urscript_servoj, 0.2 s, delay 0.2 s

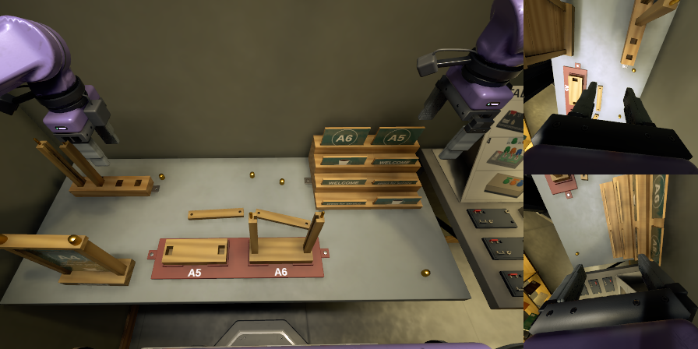R joints 156 58 33 103 86 106 -95, 468 -346 302, 0 0 -100, 100 0 0, 94. L joints 126 65 64 106 -37 -113 -15, 477 315 256, 0 -1 -100, 100 0 0, 50. Torso joints 729. Head -1 54. Camera 123 -1 655, 58 -1 -81, -2 -100 0
servoj([2.7252, 1.0086, 0.5709, 1.8039, 1.4957, 1.8551, -1.6584]) # right
rq_move(0) # right
servoj([2.2035, 1.1410, 1.1103, 1.8526, -0.6445, -1.9732, -0.2687]) # left
rq_move(121) # left
set_torso([0.729])
set_head([-0.0164, 0.9508])

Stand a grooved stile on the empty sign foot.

servoj([2.1416, 1.1444, 1.0945, 1.4976, -0.6876, -2.0050, -0.6051]) # left
